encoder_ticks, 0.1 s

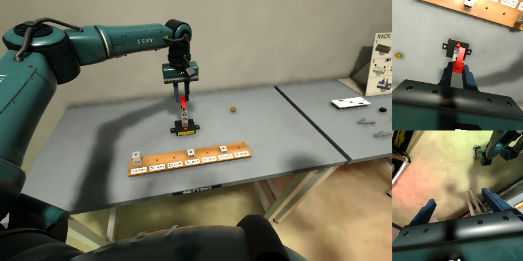R joints 125 -3 62 118 46 95 54, 133 -480 361, 0 0 -100, 0 100 0, 110. L joints 100 31 -104 65 -79 85 -119, 588 230 157, 1 0 -100, -48 88 0, 23. Torso joints 419. Base. Head 18 44. Camera 107 24 500, 68 22 -70, 30 -95 0
3472,2016,2758,3394,2566,3126,2658,110,3181,2403,867,2788,1146,3016,694,23,419,0,0,2048,2248,2553

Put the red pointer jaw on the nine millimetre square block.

3472,2016,2758,3394,2566,3126,2658,110,3180,2401,868,2790,1147,3015,698,0,419,0,0,2048,2246,2553
